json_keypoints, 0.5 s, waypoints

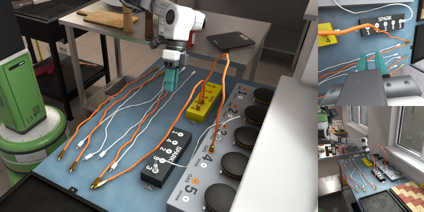R 807 2 182, 9 -38 -92, 4 -92 39, 23. Base. Camera 1152 -726 721, -37 70 -61, 88 48 1
{"arm": {"points": [795.4, 48.5, 292.7, 805.8, 22.4, 174.0, 807.4, -17.6, 190.8]}, "base": [0.0, 0.0, 0.000]}

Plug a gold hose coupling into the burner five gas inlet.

{"arm": {"points": [811.8, -67.2, 269.2, 783.6, -112.8, 159.6, 807.5, -145.3, 175.6]}, "base": [-0.1, 0.1, 0.000]}
